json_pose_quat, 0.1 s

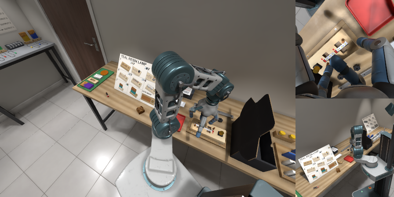R 106 -365 112, 1 -4 -100, 46 -89 4, 81, tips 0 -124 138, 50 0 161, 0 -24 119, -59 0 163. Base. Camera 2 114 699, 53 -41 -74, -61 -79 0
{"arm": {"position": [0.106, -0.365, 0.112], "rotation": [0.019, 0.971, 0.237, 0.001], "gripper": 0.081, "thumb": [0.000, -0.124, 0.138], "index": [0.050, 0.000, 0.161], "middle": [0.000, -0.024, 0.119], "ring": [-0.059, 0.000, 0.163]}, "base": [0.000, 0.000, 0.000]}

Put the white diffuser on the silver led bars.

{"arm": {"position": [0.138, -0.354, 0.127], "rotation": [0.016, 0.941, 0.337, -0.010], "index": [0.045, 0.000, 0.159], "middle": [0.000, -0.025, 0.114], "ring": [-0.053, 0.000, 0.162]}}
